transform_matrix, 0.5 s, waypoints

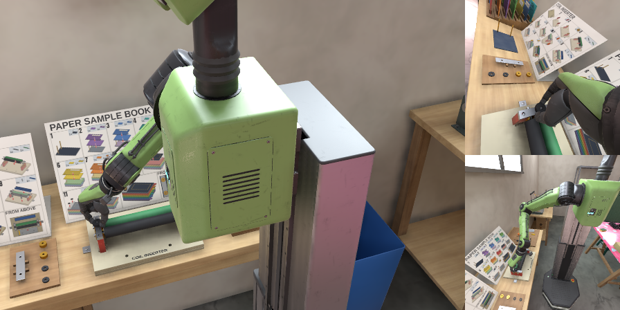R 268 -467 96, 0 1 -100, 75 -66 -1, 8, tips 16 31 124, 16 64 125, 7 45 63, -10 42 56. Base. Camera 228 632 1052, -24 -78 -58, -95 31 -1
matrix: 0.662 0.750 0.002 0.268 0.749 -0.662 0.012 -0.467 0.010 -0.007 -1.000 0.096; gripper: 0.008; thumb: 0.016 0.031 0.124; index: 0.016 0.064 0.125; middle: 0.007 0.045 0.063; ring: -0.010 0.042 0.056
base: 0.000 0.000 0.000

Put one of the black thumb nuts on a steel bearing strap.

matrix: 0.970 0.234 0.060 0.269 0.234 -0.972 0.010 -0.467 0.060 0.005 -0.998 0.096; gripper: 0.000; thumb: 0.017 0.048 0.119; index: 0.018 0.049 0.120; ring: -0.010 0.043 0.055
